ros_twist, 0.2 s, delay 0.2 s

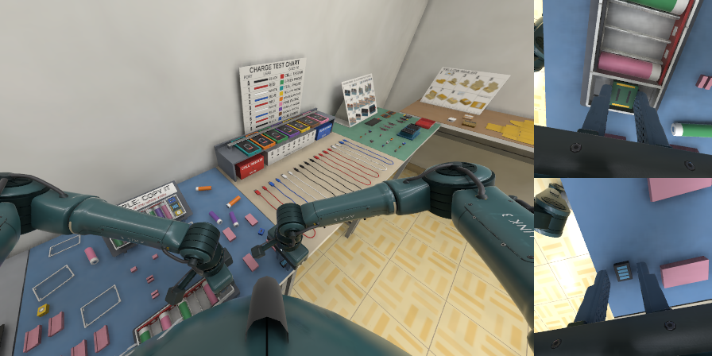R 353 -53 21, 0 0 -100, 77 63 0, 33. L 289 127 39, 1 0 -100, 76 64 1, 27. Base. Head 0 41. Camera 113 0 565, 75 0 -66, 0 -100 0

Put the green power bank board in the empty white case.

right_twist: {linear: {x: 0.000, y: 0.000, z: -0.007}, angular: {x: 0.00, y: 0.00, z: 0.00}}
right_gripper: {position: 0.033}
left_twist: {linear: {x: -0.001, y: 0.000, z: -0.003}, angular: {x: 0.00, y: 0.00, z: 0.00}}
left_gripper: {position: 0.025}
cmd_vel: {linear: {x: 0.000, y: 0.000}, angular: {z: 0.00}}
head: {pan: 0.00, tilt: 0.00}
